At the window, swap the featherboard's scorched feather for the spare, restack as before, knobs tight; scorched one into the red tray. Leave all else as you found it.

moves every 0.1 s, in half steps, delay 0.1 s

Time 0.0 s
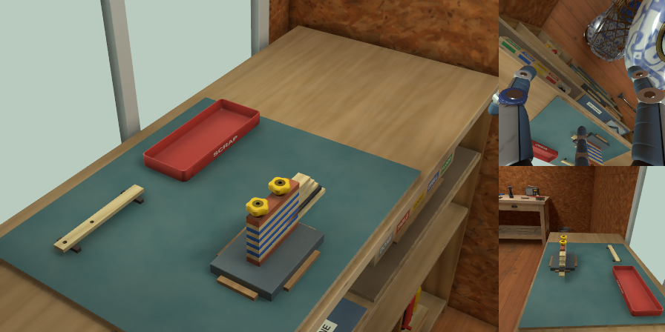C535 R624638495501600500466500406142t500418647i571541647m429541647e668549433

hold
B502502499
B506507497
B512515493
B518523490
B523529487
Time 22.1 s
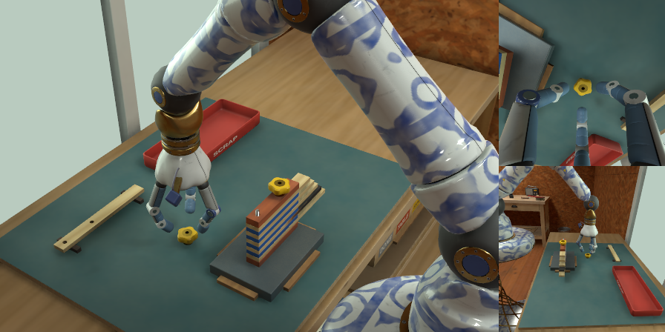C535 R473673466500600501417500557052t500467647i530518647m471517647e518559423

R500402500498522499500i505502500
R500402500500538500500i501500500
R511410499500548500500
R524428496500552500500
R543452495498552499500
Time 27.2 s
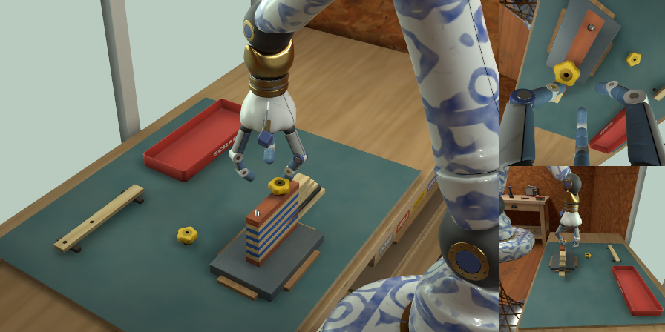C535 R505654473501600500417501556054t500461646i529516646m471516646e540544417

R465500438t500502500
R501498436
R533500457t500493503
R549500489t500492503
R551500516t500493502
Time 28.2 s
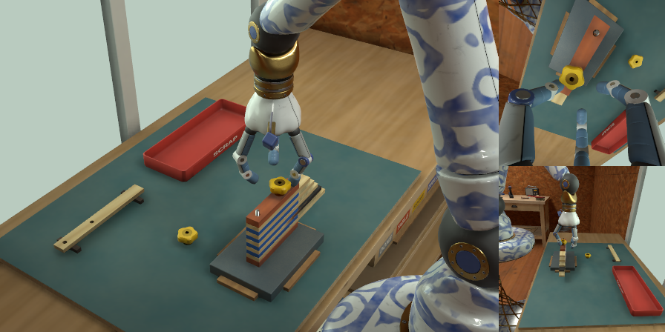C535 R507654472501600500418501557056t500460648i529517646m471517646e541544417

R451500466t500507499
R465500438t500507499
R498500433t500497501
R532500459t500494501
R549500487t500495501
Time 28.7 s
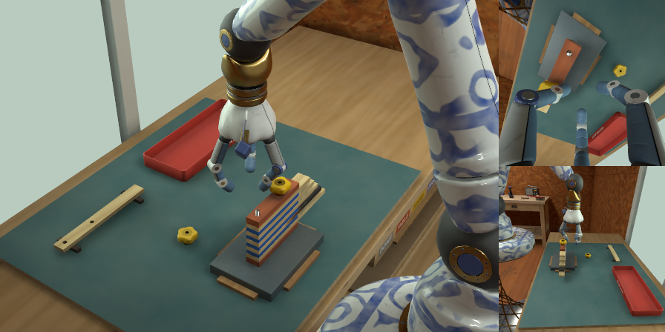C535 R501654462501600500417500556049t500470646i529517646m471517646e542541411

R551500518t500495501
R542500543t500496501
R512500555
R482500549t500502500
R461500522t500503500
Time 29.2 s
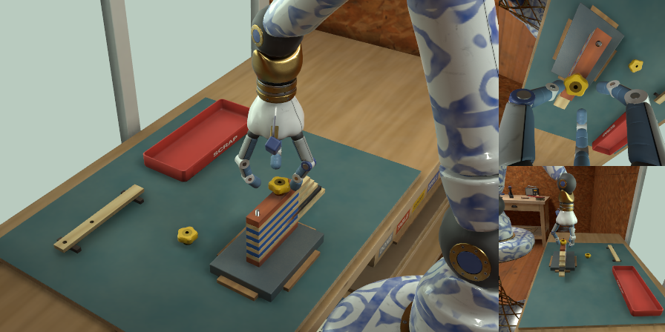C535 R509653470500600500418501557055t500461647i529517646m471517646e542543416

R451500497t500504499
R455500467t500505499
R467500439
R503500438
R533500457t500494502
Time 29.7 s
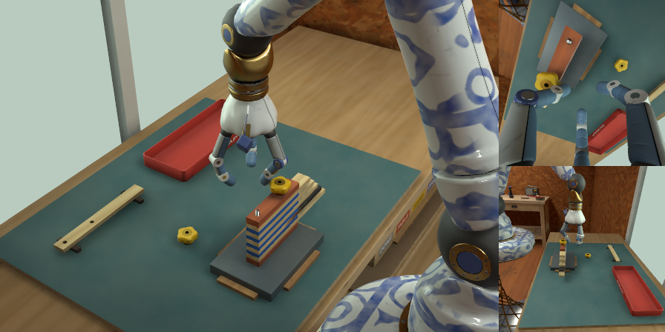C535 R499653465501600500417500556048t500471645i529517646m471517646e541542413

R549500489t500493502
R554500515t500492502
R540500544
R515502556
R484502543
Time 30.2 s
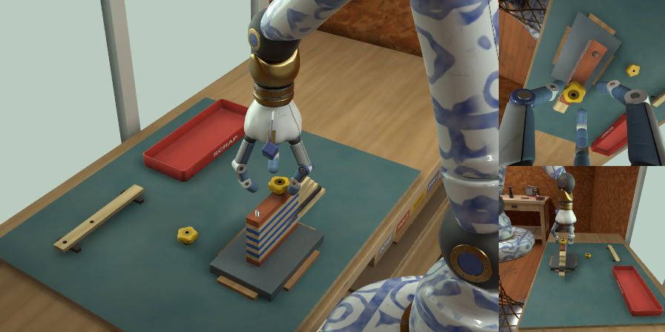C535 R510653468500600500418500557055t500461648i529517646m471517646e544542414

R460500524t500503499
R451498497t500504499
R451498468t500507498
R469500439
R501498436
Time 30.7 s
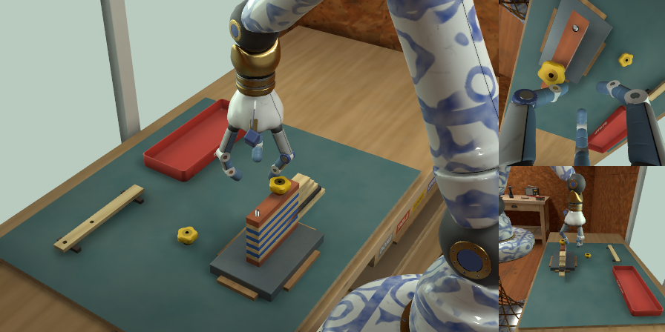C535 R500653469501600500417500556048t500470645i529517646m471517646e540543414

R534500460t500494502
R550500485t500493502
R551500516t500492502
R543502545t500494501
R514502556
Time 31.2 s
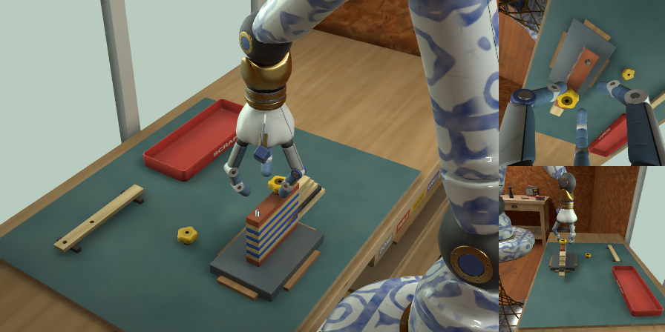C535 R509653464500600500418500557054t500462647i529517646m471517646e545541412

R485500548t500502500
R462500523t500503500
R451500497t500505500e471510500
R455500467t500506499
R465500438
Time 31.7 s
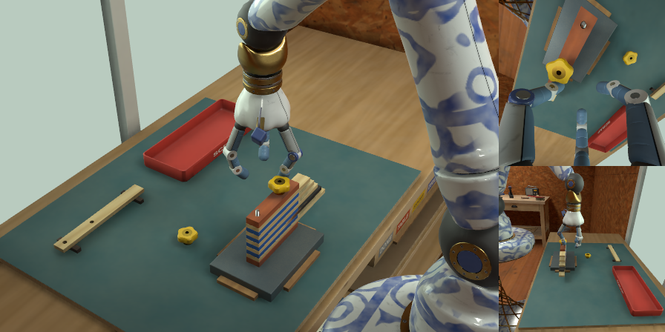C535 R503653473500600500417500556050t500468646i529517646m471517646e539544415

R503500438t500496501
R535500458t500494502
R549500487t500494502
R554500515t500493502
R541500545t500494501
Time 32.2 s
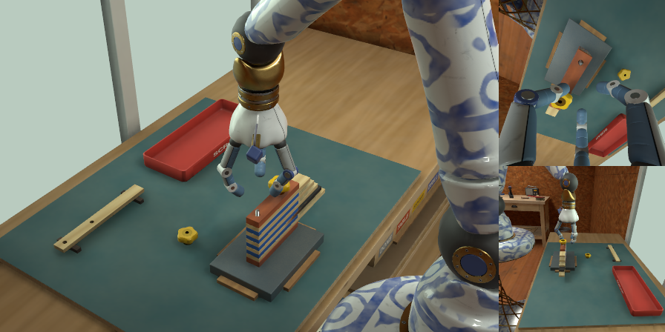C535 R506653462500600500418500557052t500465647i529517646m471517646e544540410

R515502556t500499500
R483502545t500502499
R462500525
R454498495t500503499
R453500466t500503499
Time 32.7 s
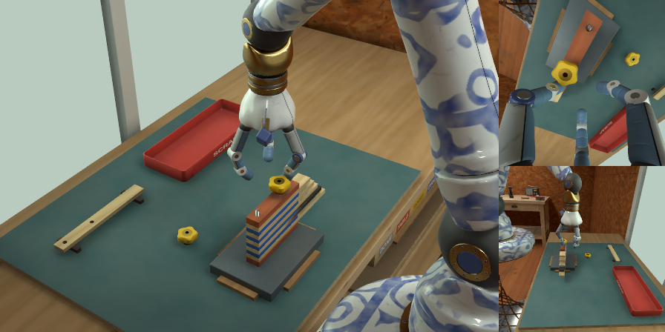C535 R505653473501600500418501557053t500464647i529517646m471517646e539544416

R474500443
R506500441t500496501
R534500462t500495502
R548500484t500496502
R552502498
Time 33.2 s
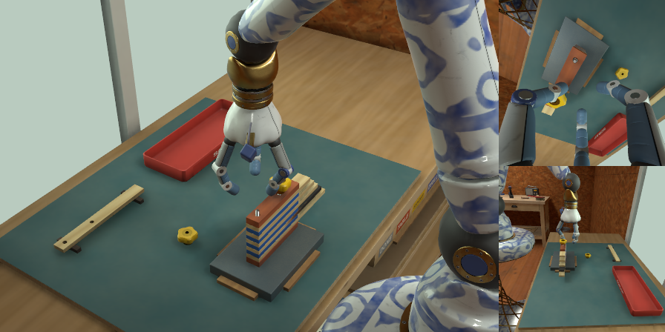C535 R504653462500600500418500557052t500466647i529517646m471517646e544541410

R546504505
R526502503t500501499
R508500500
hold
Rt500501500
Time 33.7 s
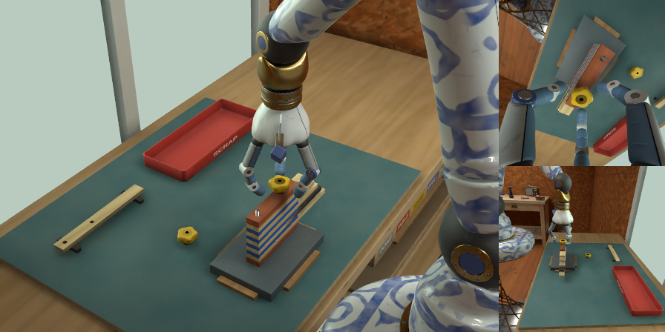C535 R512654462500600500418500557052t500465646i529517646m471517646e547540409

Rt500502500i498499500m502499500
Rt500505500i496498500m504498500
Rt500505500
Rt500505500i496498500m504498500
Rt500505500i496498500m504498500
Rt500505500i496498500m504498500
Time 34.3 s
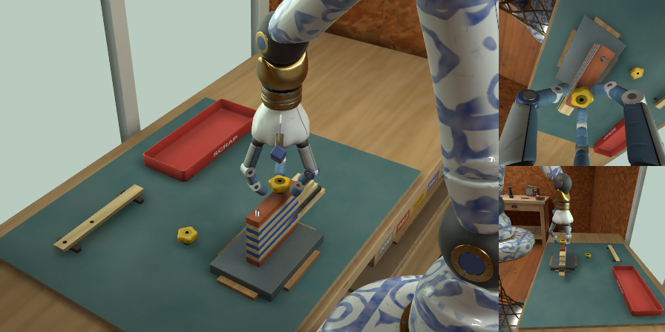C535 R512654462500600500418500557040t500472646i524514646m475514646e547540409

Rt500505500i496498500m504498500
Rt500505500i496497500m504498500
Rt500505500i496497500m504498500
Rt500499500i496497500m504498500
Rt500502499i497498499m502498499
Rt500506497i493496497m506496497
Rt500511496i490495495m510494495
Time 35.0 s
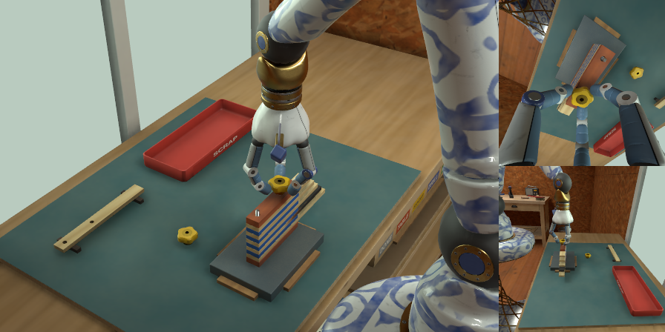C535 R512653462500600500418500557031t500476647i520511647m480512647e547540409

hold
R500500500500492500500i490494495
R502500501500454500500
R502498501500412500500
R502498501501394498500
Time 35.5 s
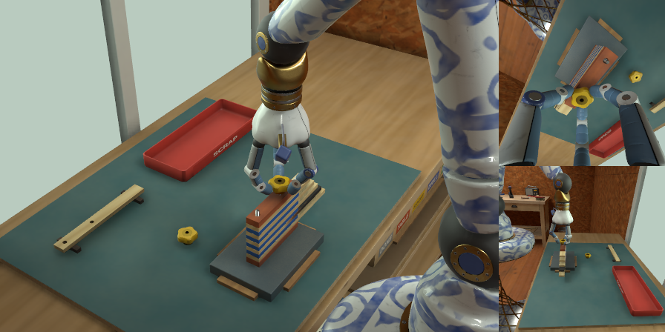C535 R512654462500600500406500535029t500478646i519511646m480512646e547540410

R500498500501400498500
R499492502500438500500
R500486500
R500482500
R500482500500500500500
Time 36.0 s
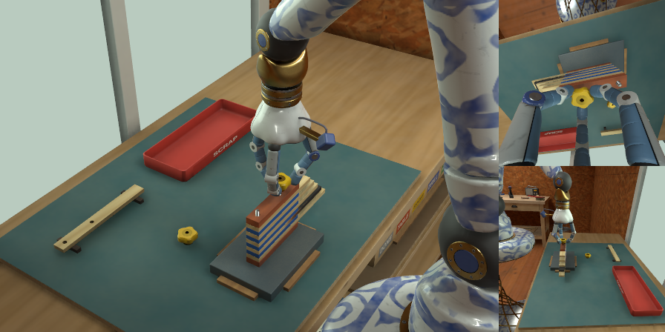C535 R512651462501600500403501477029t500478646i519511646m480512646e549539409

R500490500
hold
Rt500508497m509493496
hold
hold
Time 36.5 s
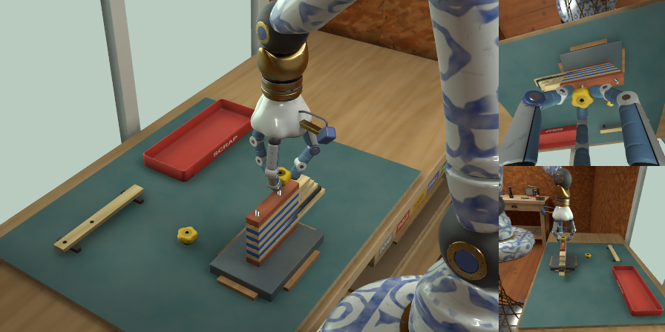C535 R512650462501600500403501477029t500478646i519511646m480512646e550539409

hold
hold
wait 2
R487498511500512500500
R472494525500526500500
R453492541500530500500
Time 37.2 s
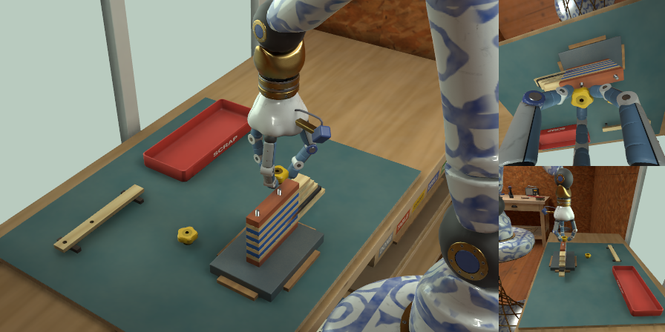C535 R509649465501600500401501487029t500478646i519511646m480512646e548540411

R438490551500530500500
R429494559500530500500
R429504561501530502500
R439522554501530502500
R453544541502528501500
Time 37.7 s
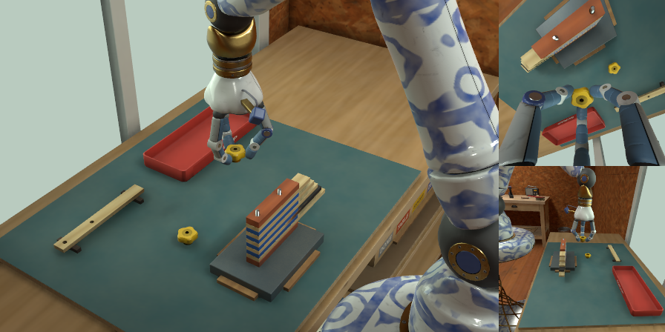C535 R491650480501600500401501516029t500478646i519511646m480512646e533549423

R468568526502530501500
R481586515501530502500
R492596508501530502500i492493496m510493495
R499598502502530501500
R502584499502530501500e467536516
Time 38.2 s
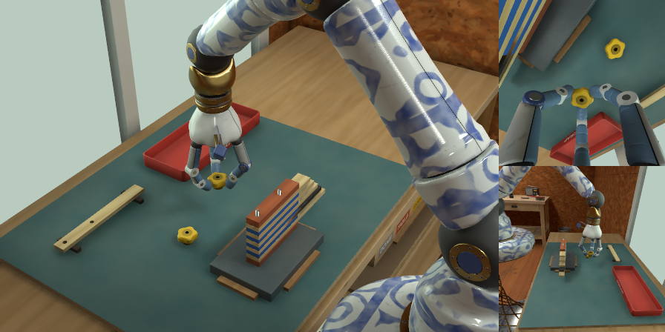C535 R486673484501600500410501543029t500477646i519511646m480512646e522561431

R502566499501528502500e472530511
R502542501499518502500
R502524501500510500500
R501512498
hold
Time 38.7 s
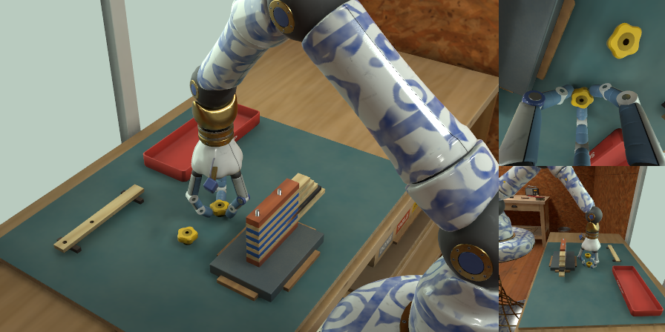C535 R486684484501600500418500557029t500477646i519511646m480511646e517566433

hold
R501502498t500506497i493496497m507495497
R501500498t500502499i498499499m502498499
Rt500499500i501500500m499500500
R501498498t500499500i501500500m499501500
R500488500t500498500i502501500m499501500
R500472500t500498500i502501500m498501500
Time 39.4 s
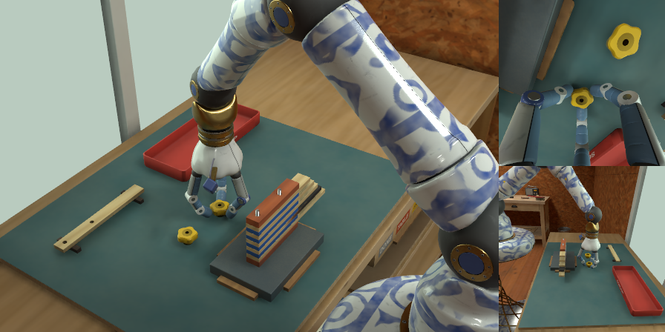C535 R486684484501600500418500557032t500476646i520511646m479512646e517566433

R500448500t500494500i505503500m495503500
R501428498t500489500i510506500m490505500
R500412500t500485500i514508500m486508500
R502404501t500484500i515509500m485509500
R505408495m490506500
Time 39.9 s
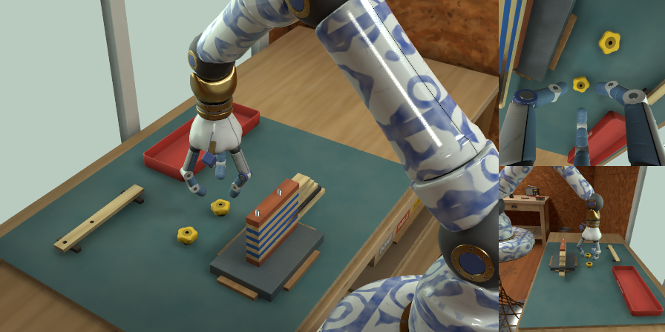C535 R486665484501600500417500556058t500462647i532518646m468519646e524556426

R511418491m494503500
R525442478i503502500
R539464463t500499500
R554486449
R567500440
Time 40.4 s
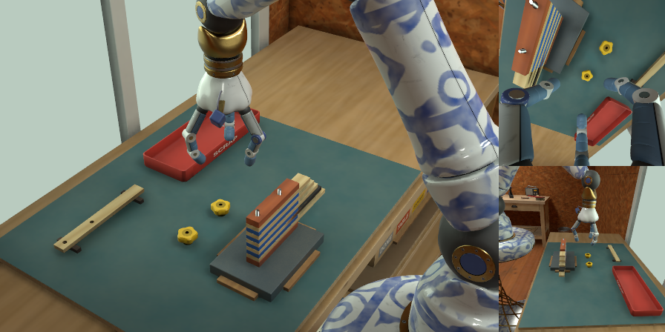C535 R493649478500600501417500556076t500454647i540523646m460523646e534546417

R570508436
R567510440
R550508454
R534504468
R517502484
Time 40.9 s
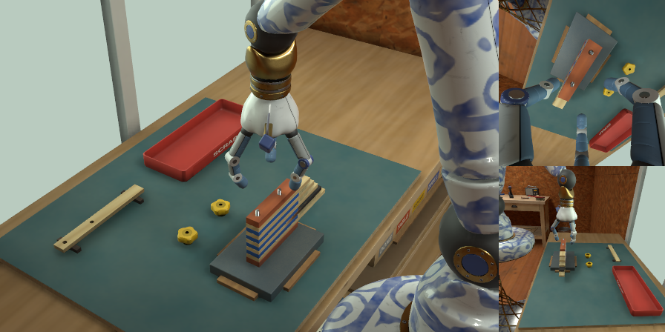C535 R510650463500600501417500556076t500454647i540523646m460523646e547539408

hold
hold
hold
R500514500
R500532500
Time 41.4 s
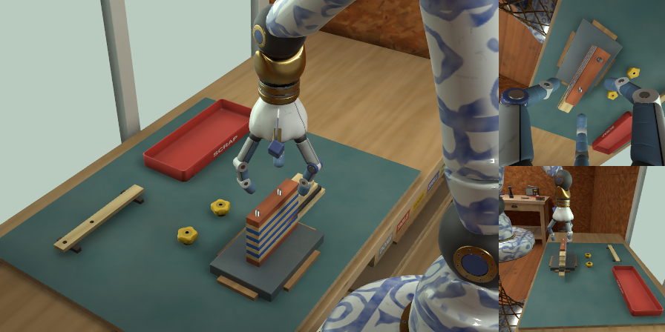C535 R511651461501600500417500556076t500454647i540523646m460523646e547539407

R499556502
R500572500
R500570500
R502560501
R502542499
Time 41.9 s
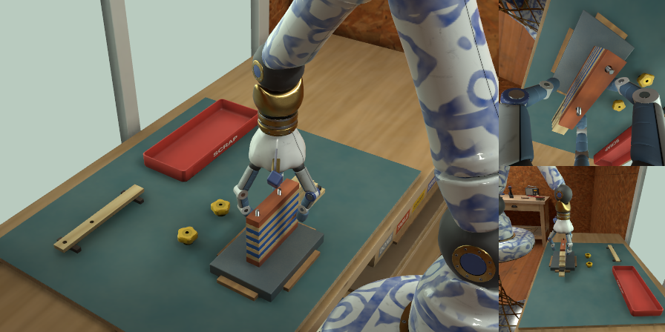C535 R511667462501600500417501556076t500454647i540523646m460523646e537544416

R500526500
R500512500
hold
hold
Rt500510500i491495500m509495500
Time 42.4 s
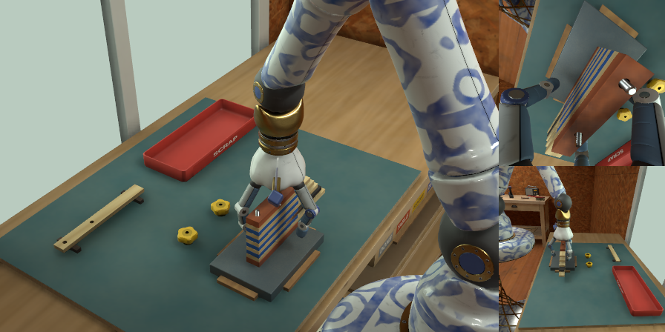C535 R511673462501600500417500556076t500454647i540523646m460523646e536546418

Rt500518501i488493500m512493500
Rt500518501
Rt500518500
Rt500512499i497498500m504498500
Rt500508499i497498500m505498500
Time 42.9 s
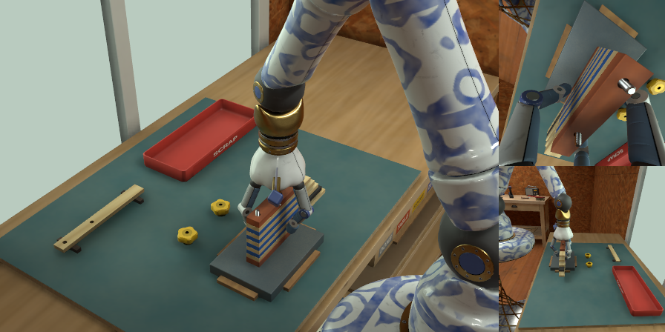C535 R511672462501600500417500556045t500476647i529517646m471517646e536546418

Ri497498500m505497500
Rt500504499i496497500m505497500
Rt500506499m503497500
Rt500508498m501497500
Rt500509498i499497500m498497500
Rt500509497i500497499m496496499
R500498500
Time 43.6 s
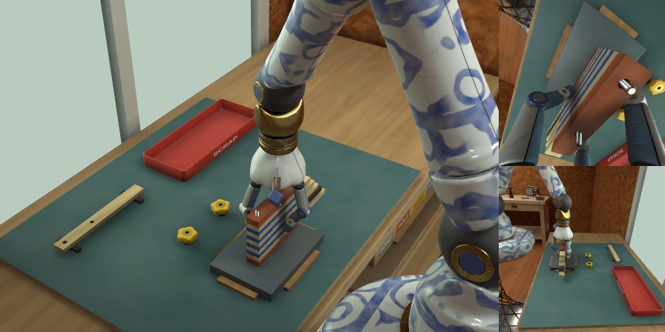C535 R511672461501600500417500556038t500481648i527517647m474517647e536546418

R500490500
R500476500
R500458500
R500442500
R499434502
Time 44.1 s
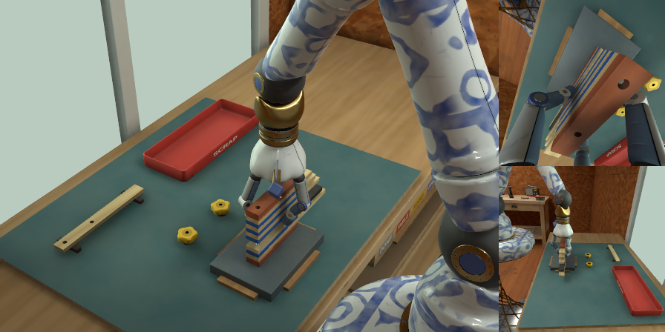C535 R511666461501600500417500556039t500481648i527517647m472517647e540542413

R498436499
R500448500
R500462500
R500480500
hold
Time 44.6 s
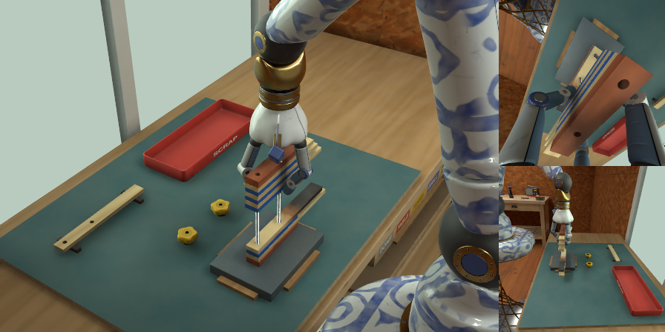C535 R511652461501600500417500556039t500481648i526518647m472516647e547539408

hold
R487500503
R472500505
R455500506
R439500510
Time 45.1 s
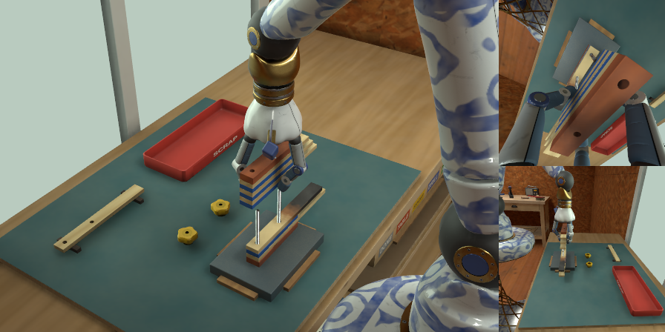C535 R507652462501600500417501556039t500481648i526518647m472516647e543540409

R424502512
R411506515
R406508515500498500500e435534517
R405510513
R405512513
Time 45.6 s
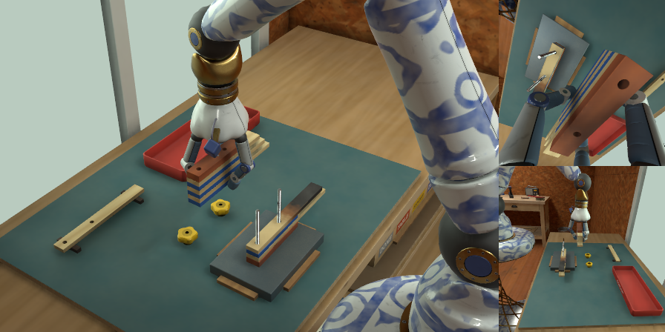C535 R484653466502600500417502556039t500481648i526518647m472516647e527549415

R406514515499500502500
R406518515
R406520515
R408522516
R410524516
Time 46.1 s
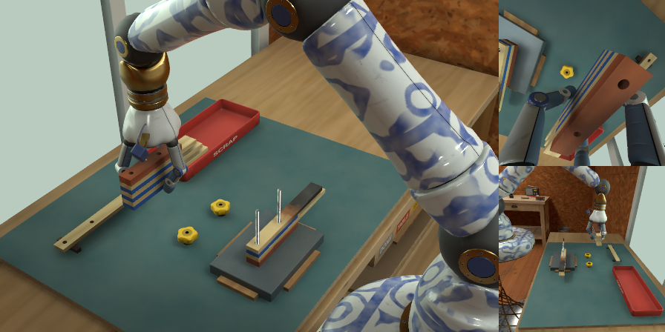C535 R458658469502600499417502556039t500481648i526518647m472516647e510565421

R410528516
R413528515
R423526514500500500500
R436524513
R454518510499498502500
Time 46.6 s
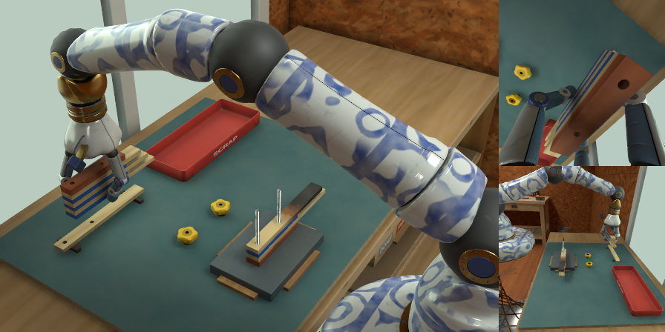C535 R435666473503600499417503556039t500481648i526518647m472516647e497590428

R471512506
R484504504
hold
hold
hold
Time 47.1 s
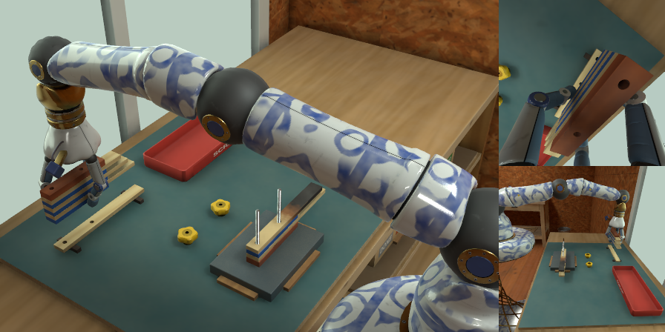C535 R429668474502600499417503555039t500481648i526518647m472516647e495599431

hold
R502510501
R501526502
R499540502
R499550502
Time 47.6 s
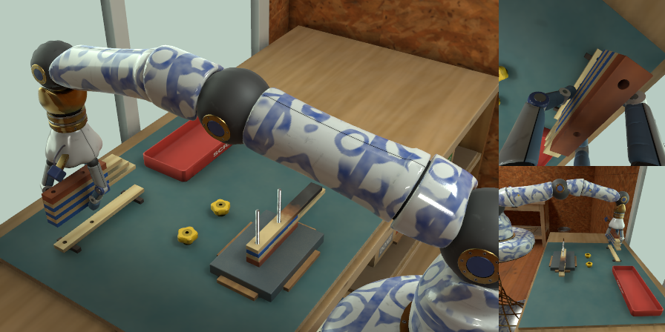C535 R429672474502600499417502555039t500481648i526518647m472516647e495601431

R501546502
R501534502
R500524500
R500514500
hold
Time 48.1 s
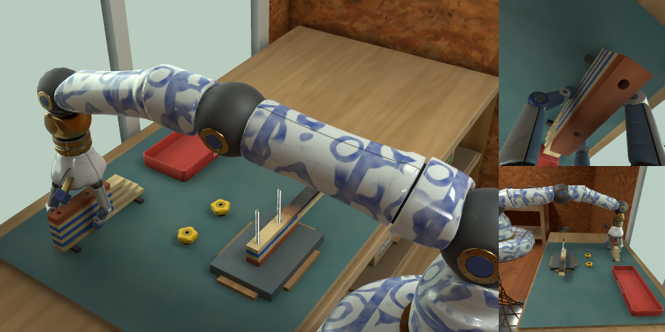C535 R429682475502600499416503555039t500481647i526518647m472516647e494605431

R500502500
R500502500500498500500
hold
hold
Rt500500499i501499500m501500500
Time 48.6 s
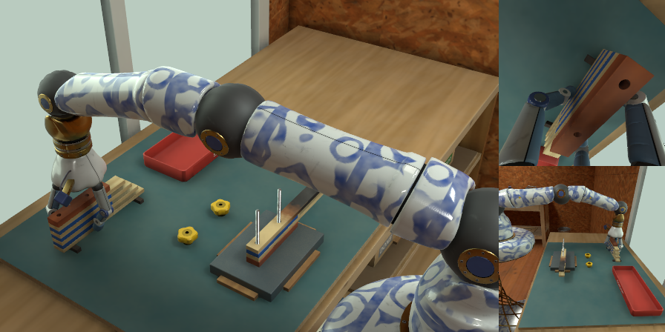C535 R429683475502600499416502554040t500480647i527518647m472517647e494605431

R500500500t500500499m501500500
Rt500499500i501500500m499500500
Ri501500500m498500500
Rt500499500i502501500m497501500
Rt500498500i503501500m497501500
Rt500493500i506503500m494503500
R500496500t500483499i511504500m491505500
R500486500t500479499i514506500m487507500
R500470500t500481499i514506500m487507500
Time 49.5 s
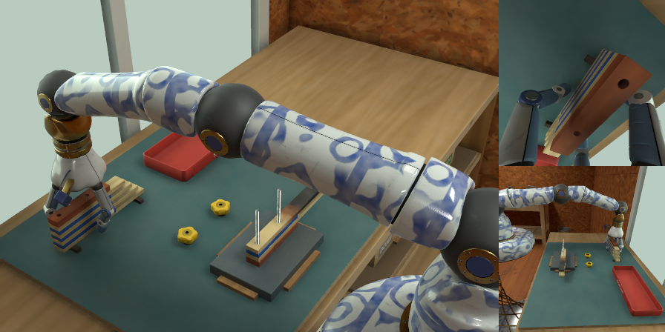C535 R429681475502600499416502554065t500465647i537522647m463522647e494605431

R502444501i508504500m492505500
R502420501i502501500m497502500
R502408499i498499500m501499500
R502404499i497498500m503498500
R511410497i497498500m504498500
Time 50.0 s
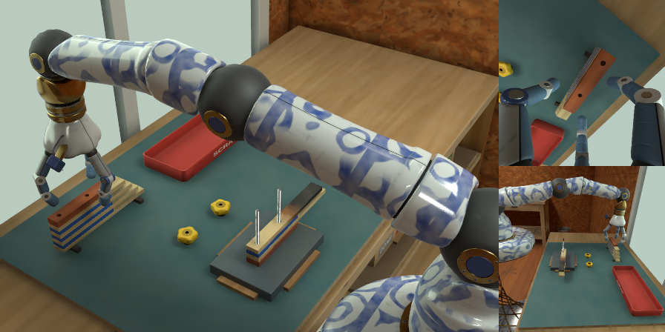C535 R429660475502600499416502554082t500454646i543525647m456525647e496597431

R524422496m504498500
R544446491500502500500
R566470487i499499500
R586486482
R597498481
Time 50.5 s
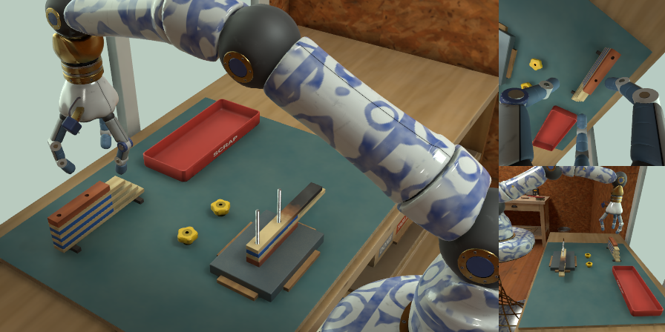C535 R441648473501600499417501555078t500453646i541524647m460524647e503577426

R602504479501500498500e557416460
R602506479501502498500
R601506480
R602506483
R602504483
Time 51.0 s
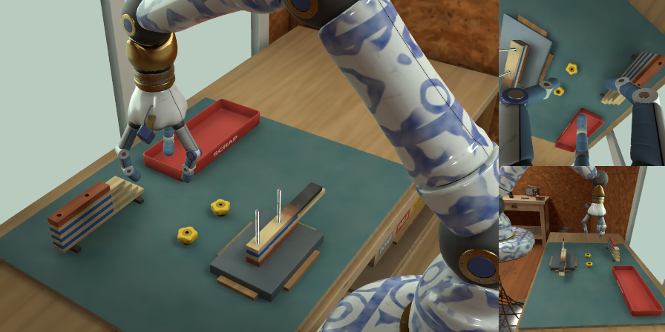C535 R471649467500600500417500556077t500453646i541524647m460524647e523551415

R603504481501502498500
R601504480
R600504482
R598504484
R590504484
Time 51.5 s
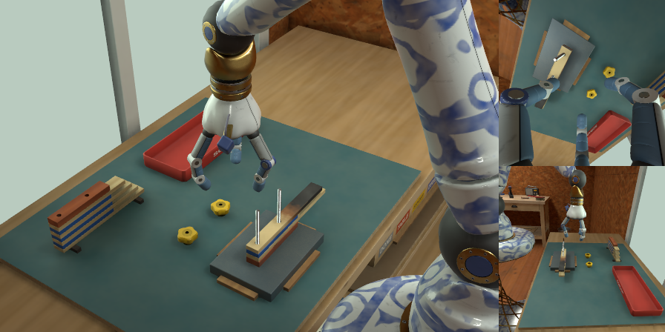C535 R499650462500600500417500556077t500453646i541524647m460524647e540541409

R570504486
R546502490501502498500
R522502496
R506500500
R499500502498500499500
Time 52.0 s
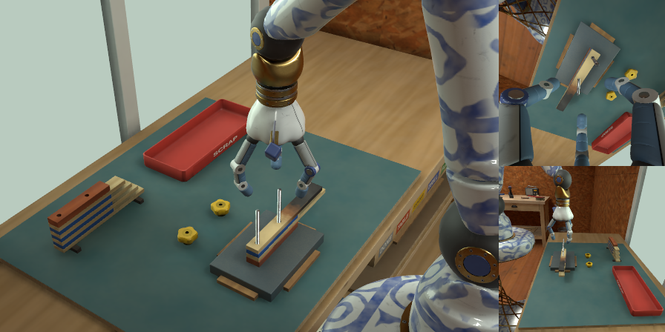C535 R510651460501600501418500557077t500453646i541524647m460524647e547539406

hold
R500500500
R500502500
R500516500
R500534500
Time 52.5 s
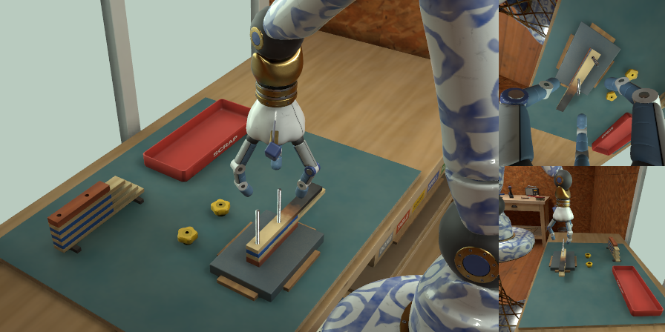C535 R510651460501600500418500557077t500453646i541524647m460524647e547539407

R500558500
R502578501
R501576502
R502564501
R501544498
